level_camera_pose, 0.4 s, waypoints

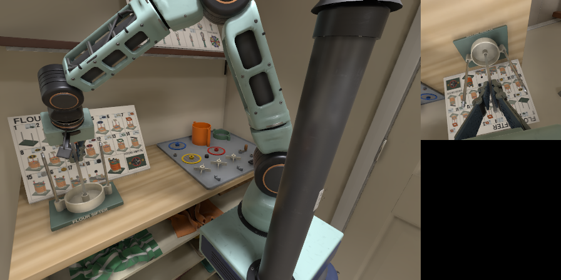R -388 303 518, -37 81 46, -79 0 -62, 7. Base. Camera 499, 2 40 92, 100 -6 0
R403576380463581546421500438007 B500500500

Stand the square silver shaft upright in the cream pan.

R403578380463581546421500438000
